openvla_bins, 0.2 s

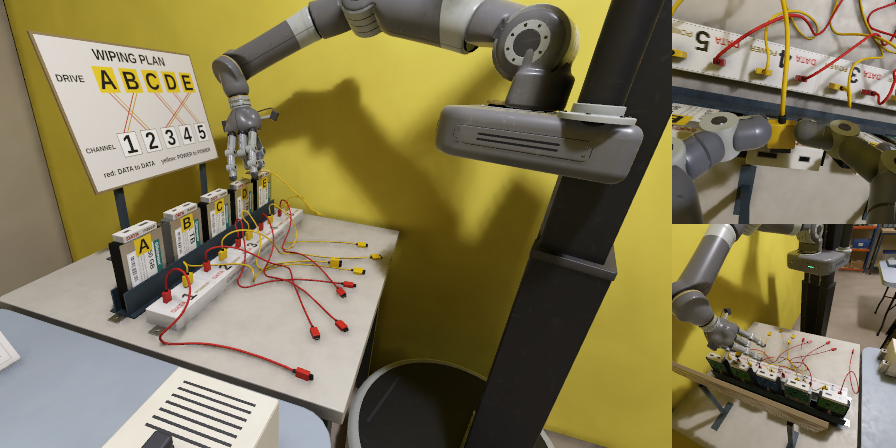R -236 -160 976, 19 96 20, -13 23 -97, 16, tips 0 -22 159, 30 96 176, 0 17 161, -30 95 176. Base. Camera 454, 8 -92 -39

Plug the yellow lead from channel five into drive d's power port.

130 147 134 126 128 122 1 128 128 128 128 128 128 128 128 128 128 128 128 128 128 128
